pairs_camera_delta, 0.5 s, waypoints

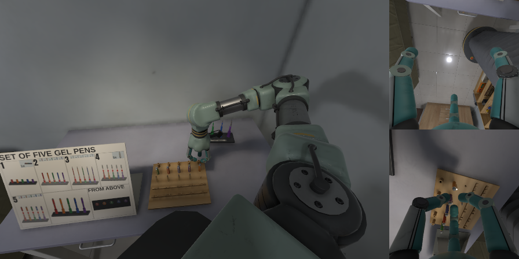R 20 125 681, 1 74 67, -16 66 -73, 20, tips 0 -18 146, 15 9 147, -16 9 147. L -427 245 173, -1 74 67, 71 -47 52, 142, tips 0 82 147, 71 -41 147, -71 -41 147. Base. Head -45 42. Camera 668, 0 -74 -67

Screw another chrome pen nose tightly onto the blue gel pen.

R: position x=-35 y=+54 z=-11 rotation rx=-0.2 ry=-34.4 rz=-31.2 thumb thumb_x=+0 thumb_y=-1 thumb_z=+0 index index_x=+0 index_y=+0 index_z=+0 middle middle_x=+0 middle_y=+0 middle_z=+0 | L: position x=+0 y=+0 z=+0 | base forward=+0 left=+0 turn_left=+0.0
